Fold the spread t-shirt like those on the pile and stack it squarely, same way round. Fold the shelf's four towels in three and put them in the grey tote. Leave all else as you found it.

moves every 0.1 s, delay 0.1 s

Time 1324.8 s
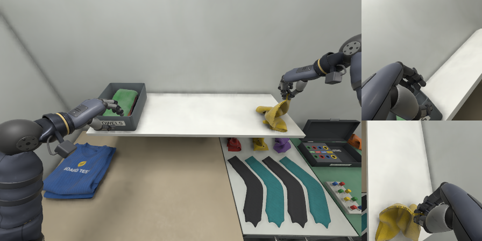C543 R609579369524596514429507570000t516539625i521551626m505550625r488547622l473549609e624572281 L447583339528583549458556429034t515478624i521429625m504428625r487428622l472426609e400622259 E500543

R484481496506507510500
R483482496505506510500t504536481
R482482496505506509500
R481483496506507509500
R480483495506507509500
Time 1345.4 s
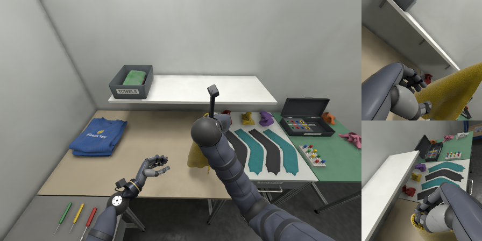C543 R532594354477552582597521514000t515542624i522550626m505550626r488547622l473549609e559625281 L485641331595510529529500404028t514475624i521432626m504432625r487431622l472429609e427635217 E500543

hold
hold
hold
hold
hold
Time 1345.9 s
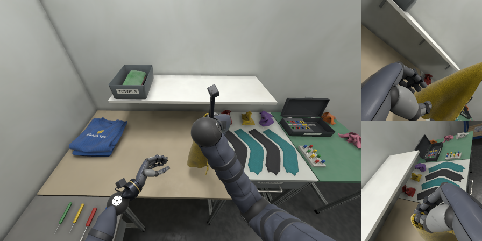C543 R532594354477552582597521514000t515542624i522550626m505550626r488547622l473549609e559625281 L485641331595510529529500404028t514475624i521432626m504432625r487431622l472429609e427635217 E500543

hold
hold
hold
R500500500500499498500
R500500500499497496500
R500499500499494493500
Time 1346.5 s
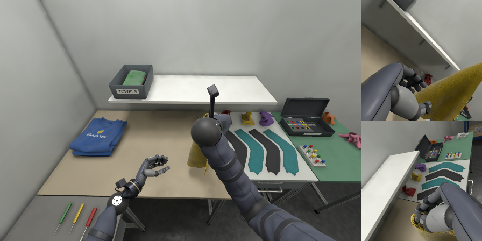C543 R532594354477552582597521514000t515542624i522550626m505550626r488547622l473549609e559625281 L485641331595510529529500404028t514475624i521432626m504432625r487431622l472429609e427635217 E500543

R500499500499491491500
R501499500499489488500
R501498499499488486500
R500499499499488486500
R500499499499487486500
